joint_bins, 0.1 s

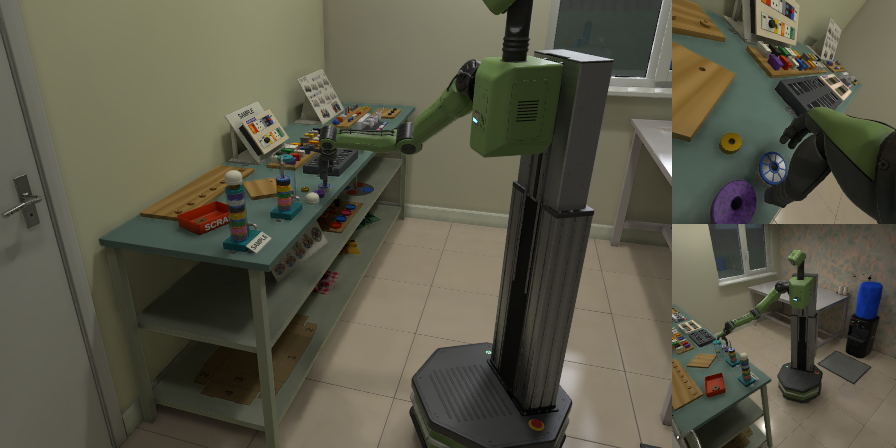R joints 25 40 63 -85 77, 479 -593 45, 0 0 -100, -7 -100 0, 67, tips 15 6 125, 24 87 126, 6 88 126, -10 40 66. Torso joints 727. Base. Camera 722 1327 741, -13 -90 -42, -99 16 -2

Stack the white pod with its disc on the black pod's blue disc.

127 127 126 133 126 157 128 128 128 128 128 128 128 128 128 128 128 128 128 128 128 128
